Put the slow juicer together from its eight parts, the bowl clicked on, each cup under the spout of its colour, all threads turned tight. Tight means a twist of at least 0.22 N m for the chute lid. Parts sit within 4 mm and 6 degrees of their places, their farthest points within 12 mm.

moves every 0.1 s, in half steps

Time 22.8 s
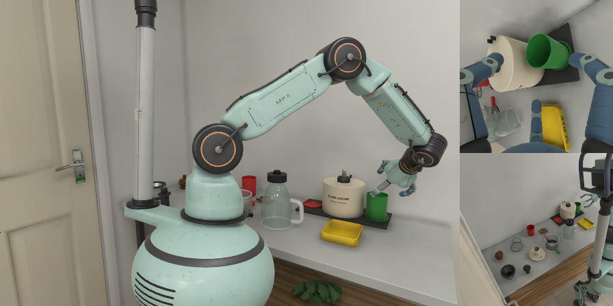C509 R637570490498564577502577436099t500442647i550529647m450529647e573471438

hold
hold
hold
R500500500
hold
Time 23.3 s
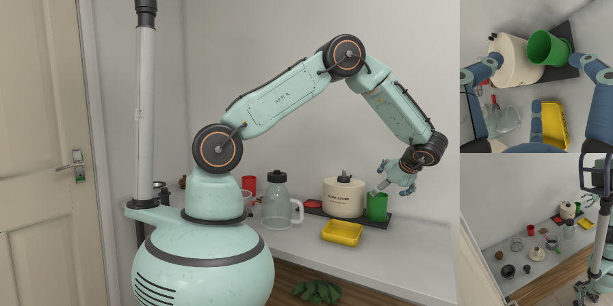C509 R636570489498564577502577436099t500442647i550529647m450529647e573471437

B500504499
B499512499
R499500502501500498500 B498520498
R495498503 B497526497
B497529496
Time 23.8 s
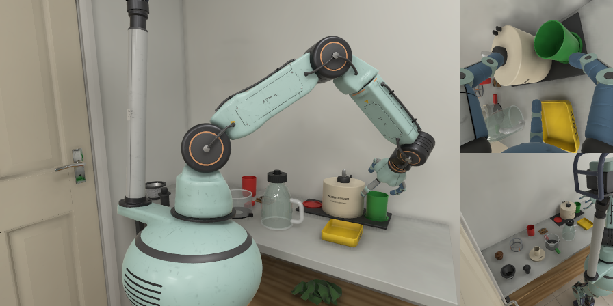C509 R628570492499563577502577437099t500442647i550529647m450529647e566471440

B497530496
B498529497
R500500500 B498525497
B498519498
B499511499
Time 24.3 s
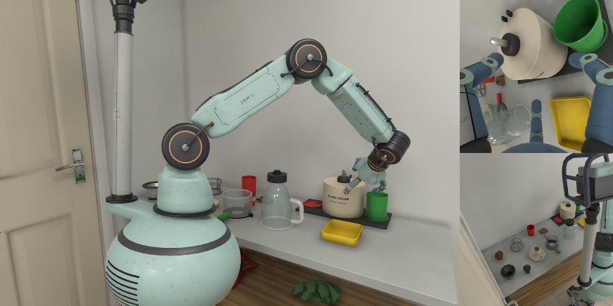C509 R617569497500564577502577436099t500442647i550529647m450529647e553471446

hold
hold
hold
hold
hold
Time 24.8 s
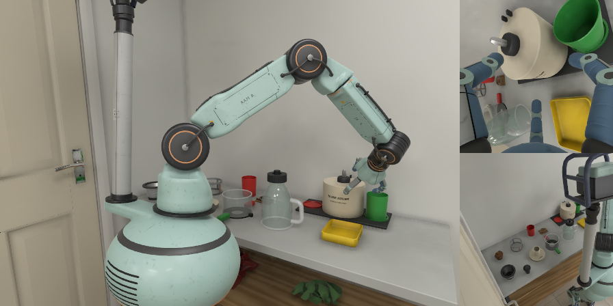C509 R617570497500563577501577437099t500442647i550529647m450529647e553471447

hold
hold
R487488513497506503500
R471476526493514505500
R453468545489522507500
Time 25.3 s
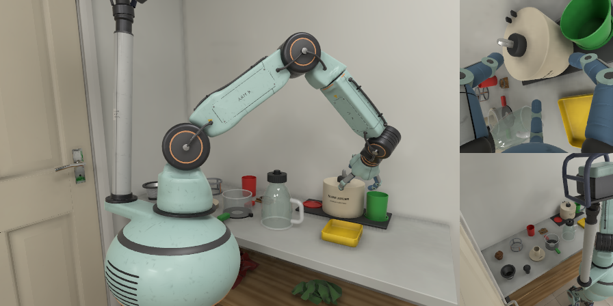C509 R613566501504566575495575434099t500442647i550529647m450529647e549466449

R439466556488526508500
R427470564485528509500
R422476568485528509500
R416484571487526510500
R416492571488526508500
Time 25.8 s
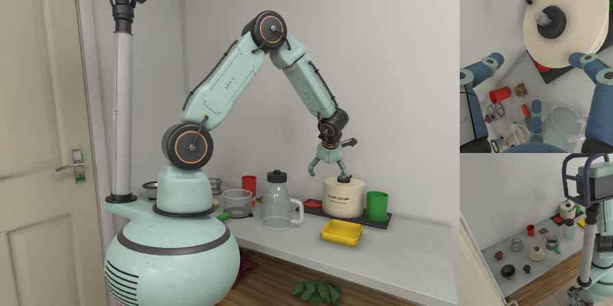C509 R592560519516576563471565430099t500442647i550529647m450529647e529450459

R415498570487524507500
R413504569488522506500
R413508569489522504500
R415510567490522502500t500496500i504502500m496502500
R416510568492520501500
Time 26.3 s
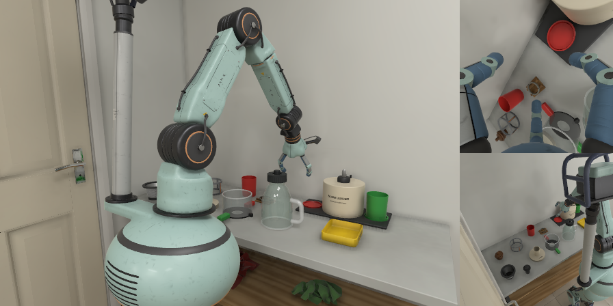C509 R569562538526583550453556432103t500441647i551530647m449530647e512444468

R416514568493520499500
R416516568494520498500
R415518567496520499500
R415520567497520497500
R417520567498520493500
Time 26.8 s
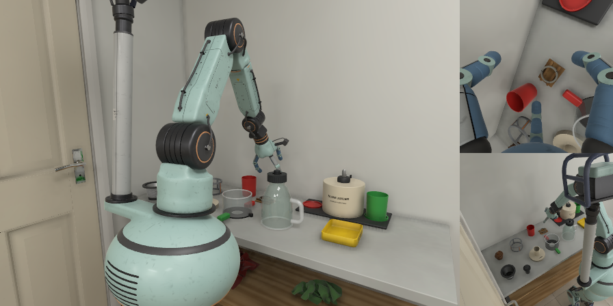C509 R546567556537584539442554440107t500438647i553531647m447531647e501446480

R417520567499520492500
R416520568502522491500
R418522570505524491500
R418522570508526491500
R421520565509526489500
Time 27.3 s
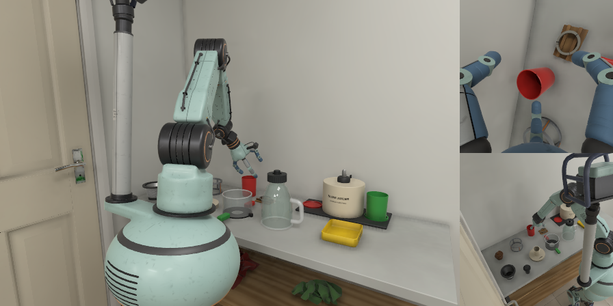C509 R523573575553579531435562456107t500438647i553531647m446531647e488455497

R428518560512524489500
R447514547510518490500
R464510532508512494500
R482504516504506498500
hold
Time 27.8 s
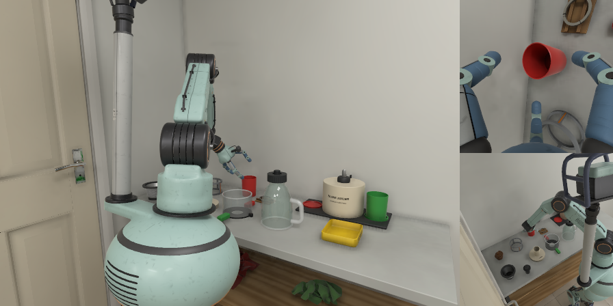C509 R513575584562573529434568469107t500438647i553531647m446531647e478465507

R500500500
hold
R502504501
R511516506
R520532511
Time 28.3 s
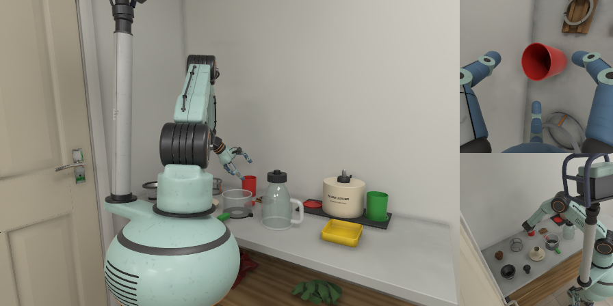C509 R514578585562573529434568469107t500438647i553531647m446531647e479466508

R527546514
R531554515t500508500i496498500m504497500
R531554515
R528550513503500500500i496498500m504497500
R522540510t500501500i496498500m505498500
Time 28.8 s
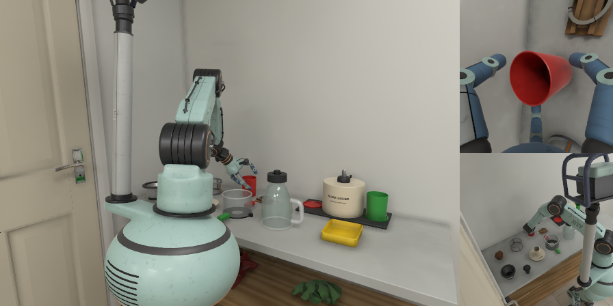C509 R522592589562573529434568469097t500446647i550529647m450528647e483477515

R518528507i496498500m505498500
R509514505i496498500m505498500
R502506501t500501500i496498500m504497500
Rt500503500i496498500m504497500
Ri496497500m504497500
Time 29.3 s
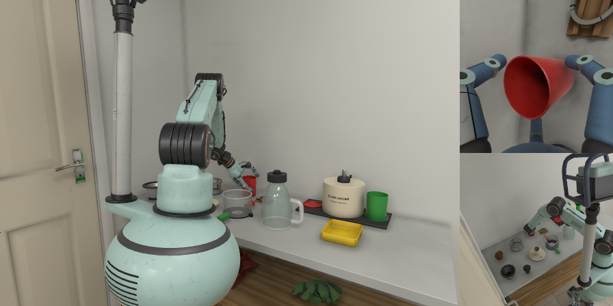C509 R524594589562573530434568469087t500447647i544526647m456525646e484481516

Rt500504500i496497500m504498500
Rt500505500i496497500m504498500
Ri496498500m504498500
Rt500500499i496498500m504498500
Rt500502500i497499500m503498500
Rt500506500i493496499m507496499
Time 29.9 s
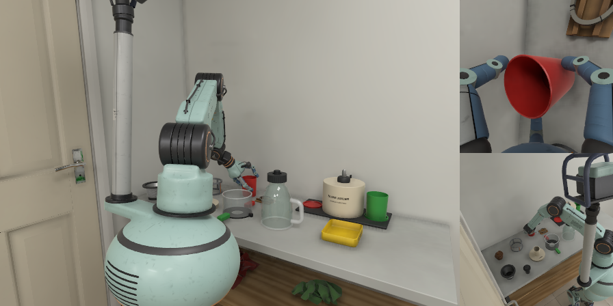C509 R524594589562573530434568470080t500449646i541523647m460523647e484481516

Rt500510499i489494498m511494498
Rt500510499i488493498m512493498
R500498500
R501484498
R505468494500502500500
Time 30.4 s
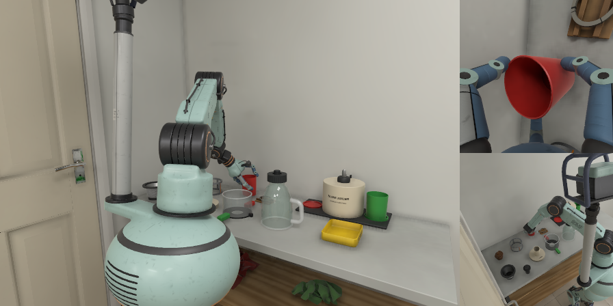C509 R524592589562573530434568470077t500452646i540523647m460523646e484479516

R518458481500506500500
R533454465498508499500
R550454448498510499500
R561458434500514500500
R566464428500514500500
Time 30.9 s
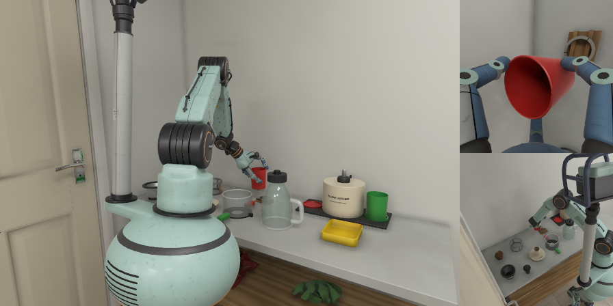C509 R536580576564573524431569476077t500452646i540523647m460523646e489468508

R566470428500514500500
R569474427500514500500
R569478427497514500500
R571480426497514500500
R568484426500514500500
